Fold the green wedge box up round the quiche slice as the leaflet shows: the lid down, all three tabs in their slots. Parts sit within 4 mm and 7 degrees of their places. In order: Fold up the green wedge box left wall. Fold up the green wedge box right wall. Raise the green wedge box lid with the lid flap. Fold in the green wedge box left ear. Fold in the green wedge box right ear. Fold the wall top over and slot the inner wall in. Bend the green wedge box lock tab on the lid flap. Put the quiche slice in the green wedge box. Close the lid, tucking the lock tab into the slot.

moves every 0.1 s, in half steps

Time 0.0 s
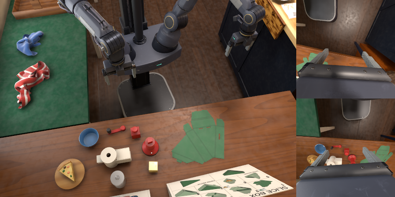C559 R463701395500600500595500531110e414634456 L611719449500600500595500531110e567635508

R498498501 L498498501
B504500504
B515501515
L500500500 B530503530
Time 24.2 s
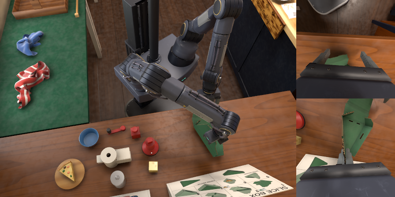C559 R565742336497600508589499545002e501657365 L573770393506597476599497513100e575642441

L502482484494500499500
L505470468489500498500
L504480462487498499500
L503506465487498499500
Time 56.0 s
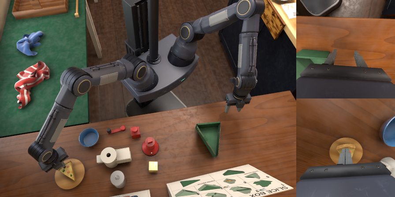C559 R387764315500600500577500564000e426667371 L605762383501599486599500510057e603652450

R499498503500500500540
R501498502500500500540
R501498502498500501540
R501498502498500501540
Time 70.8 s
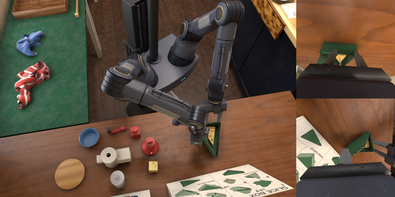C559 R550740334519598495523500597000e467656360 L577766369504590457600500510056e577647435

R536536519502502511500
R550518525502502511500
R560508530502500511500
R570506533502500513500
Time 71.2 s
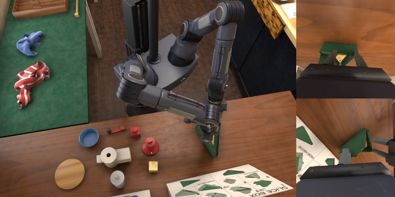C559 R561744339511599497523500597000e480661357 L577766369504590457600500510056e577647435

R575510537503500515500
R576516539503500515500
R575530537503500512500
R571538535503500512500e589548504
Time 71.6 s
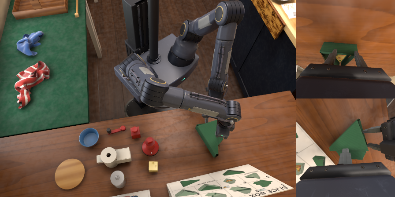C559 R577749346500600500524500597000e500667357 L577766369504590457600500510056e577647435

R566546531502498511500e585554506
R562554529503498508500
R547556517502500506500
R531552504
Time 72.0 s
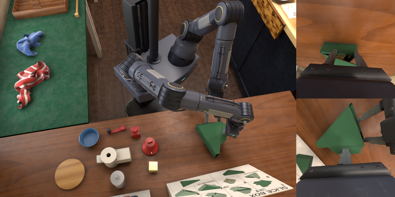C559 R588760351493600501523500597000e517678358 L577766369504590457600500510056e576646435

R517542496499500503500
R508536497502500503500
R502528499501500502500
R496522501
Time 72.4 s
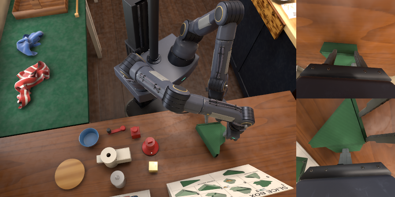C559 R590766350492600502523500597000e521684359 L577766369504590457600500510056e576646435

R491520501
R488524503
R485522503
R483518504
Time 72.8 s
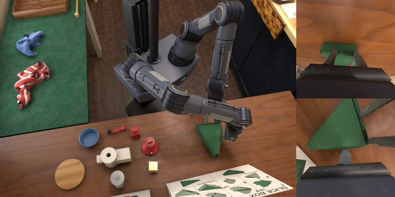C559 R589770351492600502523500597000e521684358 L577766369504590457600500510056e576647435

R483512504
R483508504
R483506504 L502514503503500501500
R483506504
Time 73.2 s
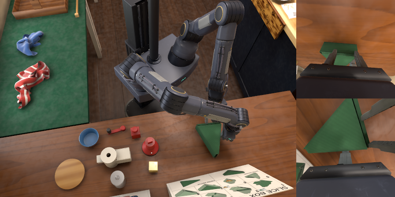C559 R587771351493600502523500597000e519684357 L577766369504590457600500509056e576646435

R485502503
R485500503
R488500503
hold
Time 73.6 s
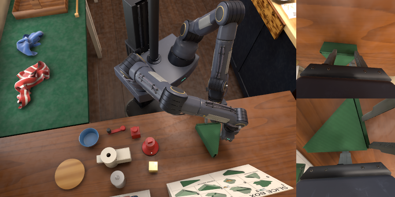C559 R586772351493600501523500597000e518683357 L577766369503590457600500508057e577646436

R492500503
R500498500
R509490499501500504540 L504510502
R512460497501502502540 L501498502502500499500
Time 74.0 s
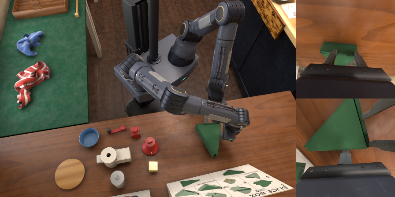C559 R588770351491600502523500597000e519684358 L577766369503590457600500508057e578647436

R509428496500502500540e490476507 L501480504
R498410497498502494540 L498448518502502499500
R487410502497502492540 L495420537
R482410505498502489540 L495406547
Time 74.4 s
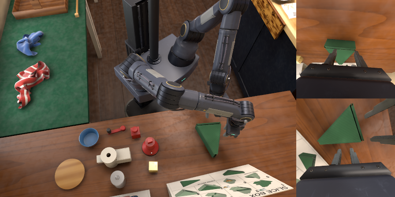C559 R587752350496600501525500597033e515676359 L577754374503590457600500507057e582642446

R481418508498500489534 L495412544
R487452506498500494500 L498448525
L498482508
R500500500
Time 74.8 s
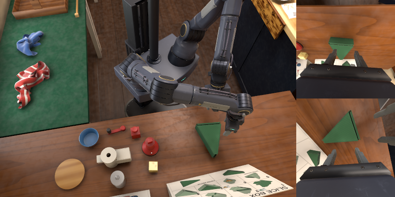C559 R585744351500600500525500597060e509668360 L576745378503590458600500507057e584637459

hold
hold
hold
R498500501 L497500502
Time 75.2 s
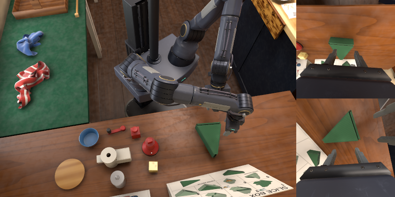C559 R585743351500600500525500597060e509668360 L576745378503590458600500507057e584637459

hold
hold
hold
hold
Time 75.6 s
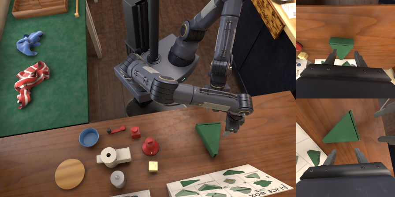C559 R585744351500600500525500597060e509668360 L576745378503590458600500507057e584637459

hold
hold
hold
hold
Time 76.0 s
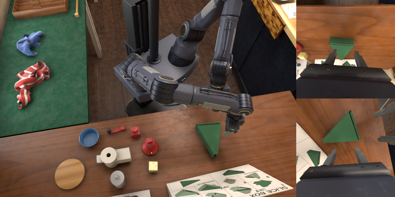C559 R585744351500600500525500597060e509668360 L576745378503590458600500507057e584637459

done
